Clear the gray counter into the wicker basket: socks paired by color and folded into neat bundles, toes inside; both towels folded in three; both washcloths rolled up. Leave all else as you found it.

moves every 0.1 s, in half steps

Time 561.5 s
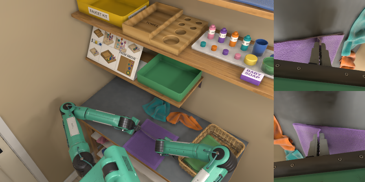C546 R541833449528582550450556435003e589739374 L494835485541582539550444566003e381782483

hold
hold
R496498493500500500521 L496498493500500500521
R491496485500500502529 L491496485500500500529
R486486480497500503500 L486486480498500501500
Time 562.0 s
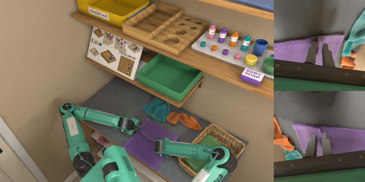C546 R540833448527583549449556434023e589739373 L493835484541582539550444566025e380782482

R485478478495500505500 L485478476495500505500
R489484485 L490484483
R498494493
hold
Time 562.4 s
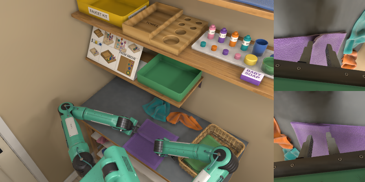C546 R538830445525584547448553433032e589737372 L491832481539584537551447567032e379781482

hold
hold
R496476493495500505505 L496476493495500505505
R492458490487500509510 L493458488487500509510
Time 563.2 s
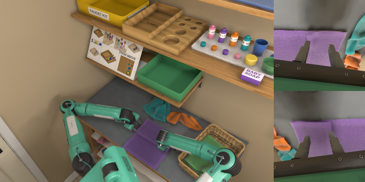C546 R539823446516593533443535426045e591736368 L492825482528593523557465574045e385777484

R541502549478502515500 L541500549479500517500e567484521
R543502552480502516500 L543500552482500516500
R538504547482500514500 L538502547482500516500
R535510542482500514500 L535508540482500514500
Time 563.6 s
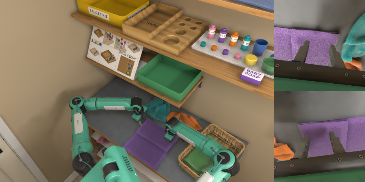C546 R547824458504599517440516422048e593745372 L501826494515599508560484578048e399774488

R532520539482500514500 L534520537482500514500
R528530536482500514500 L530528536482500514500
R525530531485500511500 L526528529485500511500
R519526523490500508500 L519524521490500508500
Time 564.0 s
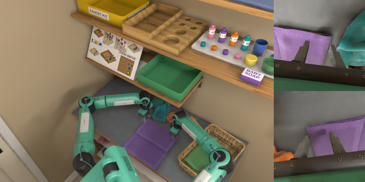C546 R554830466494600503439498421048e591756380 L508832502505600494561502579048e412777491

R510514511495500505500 L510514509495500505500
hold
hold
hold
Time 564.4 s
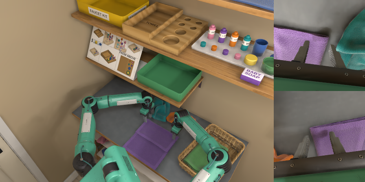C546 R555832468491600500439495421048e591759382 L509834503503600492561505579048e415778491

R500506498 L500506500
R500512498 L502514499
R499516498 L500516498
R499514498 L501516496
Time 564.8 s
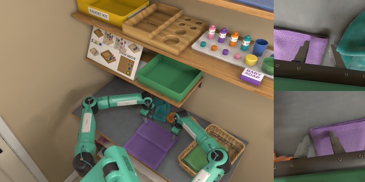C546 R555835468491600500439495421048e591760382 L509837503503600492561505579048e416779491

R499514498 L501516496
R499514498 L501514496
L500508498
R501500496
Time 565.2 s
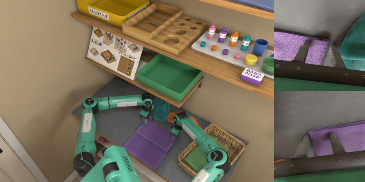C546 R555838468491600500439495421048e591762382 L509840503503600492561505579048e416780491

hold
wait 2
R500500498
R500502498 L499500498
L499502498
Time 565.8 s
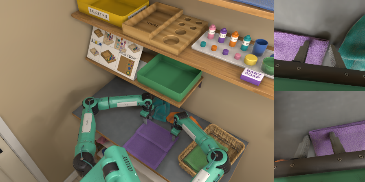C546 R555838468491600500439495421048e591762382 L509840503503600492561505579048e416780491

L500502498
R499500498
hold
hold
L499500496
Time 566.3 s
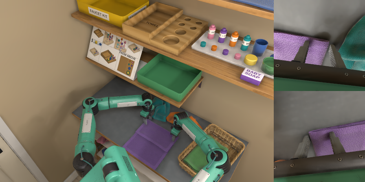C546 R555838468491600500439495421048e591762383 L509841503503600492561505579048e416781491

R498500493 L498500493
R496500491500500500488 L496500491500500500488
R493500488 L493498488
R493500488500500500490 L493500488502500500490
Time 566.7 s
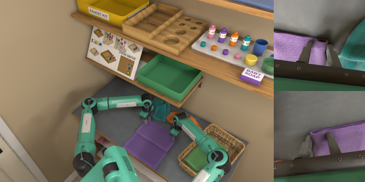C546 R553838466491600500439495421028e591762382 L508841502503600492561505579029e415781491

R491502485500500500490 L493500488500500500490
R493500488500500500490 L493500488500500500490
R493500488500500500490 L493500488500500500490
R495502488500500500491 L494500490500500500491
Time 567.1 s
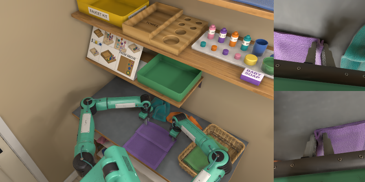C546 R552838465492600500439495421010e592761381 L507841500503600492561505579010e413781491

R496502493500500500492 L498502493500500500492
R497502495500500500495 L499500498500500500495
R499502496500500502495
hold
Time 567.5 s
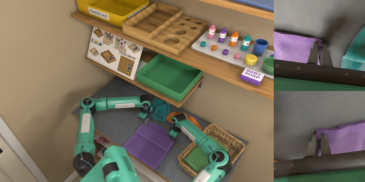C546 R552838465492600500439495421008e592761381 L506841499503600491561505579008e412781491

hold
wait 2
R498490491502500499500 L498488493502500499500
R495476488507500498500 L494472490505500495500
R492462484509500496500 L491458485508500492500
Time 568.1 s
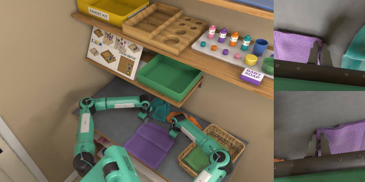C546 R551836464493600503439498420007e593759379 L506838499505600493561503579008e410780491

R488454481512500495500 L488450481511500490500
R485450478514500495500 L483448477511500490500
R484448475514500495500 L482446473509500490500
R481448468514500495500 L479446470509500490500
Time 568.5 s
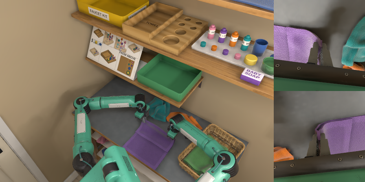C546 R549827460496599511440507421006e595751373 L503829495511599500561493579008e402776489

R476450465512500495500e503458470 L475450467509500490500
R472452462511500497490e501458471 L472454462507500489500
R469458459511500497500 L469460457507500489500
R468466455509500496500 L468466455506500491500
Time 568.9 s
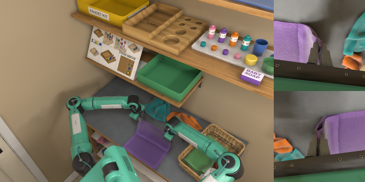C546 R542815451500598521440517422005e596741366 L497817486521598506559482578008e393774487

R467470452507500496500 L467472452505502495500
R465478450505500497500 L463480450505502497500e462490486
R461488449502500499500 L462488447503500497500
R460500447 L462500447
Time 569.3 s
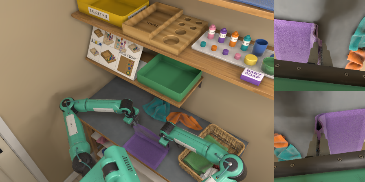C546 R534811441502597525440522423005e595735361 L489813476524597509559478577008e384772483

R460510447e495488495 L462510447500500502500
R463516450498500501500e494490500 L463518450497500503500
R465522450493500502500e494498507 L465522452497500505500
R467532452491500502500e494506515 L466532454496500507500
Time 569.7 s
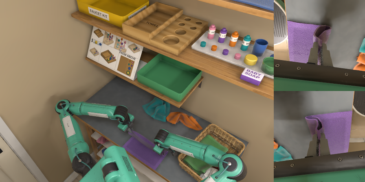C546 R526815430502597523440520422005e594733361 L480817465522597508560480578008e378774481

R468542455491500502500e493512521 L469542457496498509500
R472548462491500502500e493516527 L474548463496498509500
R476550465489500501500e493518529 L476550465496500509500
R479548470491500502500e493520529 L478548472496500507500
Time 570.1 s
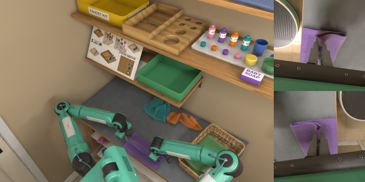C546 R520825422501599516440513421005e592735366 L474827457516599505560487579008e377777480

R482546475491502502500e495522528 L483546477498500508500
R488538481e494520523 L488538483498500508500
R493530486496500501500e496518517 L491530485499500506500
R496518491 L496516491
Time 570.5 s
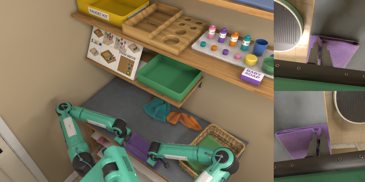C546 R517834418500599512439509421005e590739371 L471836453511599503561491579008e377780481

hold
hold
hold
R493496488495500503529 L492496490495500505527
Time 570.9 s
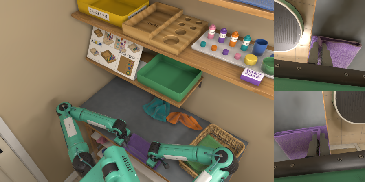C546 R516835418500599511439509421005e590740372 L471837453511599503561491579008e377780481

R486490480490500508540 L486492480490500508540
R485484478487500509540 L485484478489500510533
R486480480490500508522 L486478480490500508500
R491484485495500505500 L493484486
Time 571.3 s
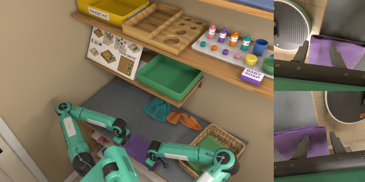C546 R513832413494600503439499421050e592741371 L468834449505600495561501579050e377779481

hold
R500498498 L500498498500500502500
L500498498
hold
